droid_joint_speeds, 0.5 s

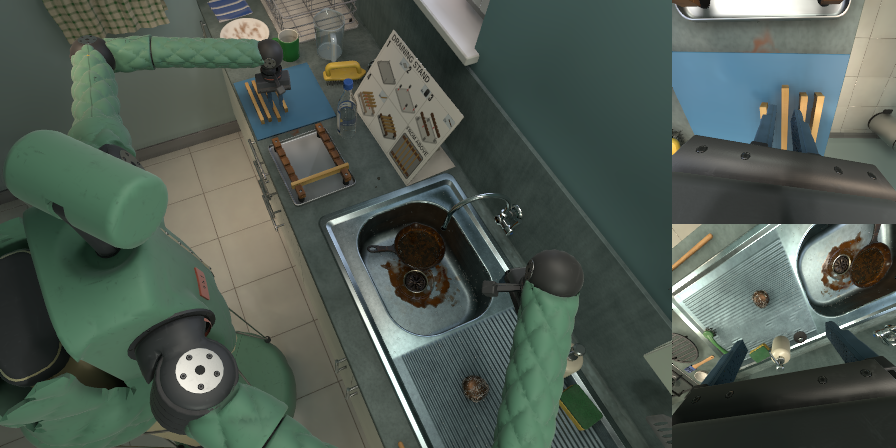R joints 66 63 -47 113 88 -114 67, 683 -410 1220, 0 0 -100, 36 93 0, 110. L joints 21 80 -31 108 78 -83 93, 616 612 951, 0 0 -100, -94 34 0, 22. Torso joints 771. Base. Camera 215 -485 2140, 25 42 -87, 86 -50 0

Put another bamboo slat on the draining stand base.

[0.00, 0.00, 0.00, 0.00, 0.00, 0.00, 0.00, 0.00, -0.03, 0.04, 0.02, -0.16, 0.07, 0.05, 0.17, 0.80, 0.000, 0.000, 0.000, 0.000]
